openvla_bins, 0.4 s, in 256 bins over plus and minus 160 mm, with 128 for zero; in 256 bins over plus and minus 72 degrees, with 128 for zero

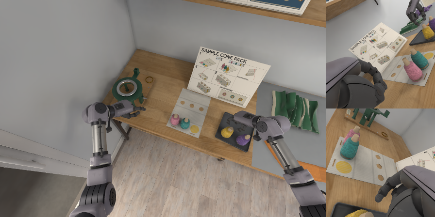R 391 97 814, 0 47 88, -64 -68 36, 24, tips 15 19 125, 23 74 125, 5 43 74, -11 40 66, -27 38 59. L -156 34 793, 26 31 92, -81 59 3, 0, tips 33 -78 95, 26 -110 121, 5 -40 64, -11 -38 59, -27 -36 55. Base. Camera 892, 0 -47 -88

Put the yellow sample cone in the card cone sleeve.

127 136 142 128 129 128 47 128 133 129 127 125 128 128 128 128 128 128 128 128 128 128 128 128 128 128 128 128 0 128 128 128 128 128 128 128 128 128 128 128 128 128 128 128 128 128 128
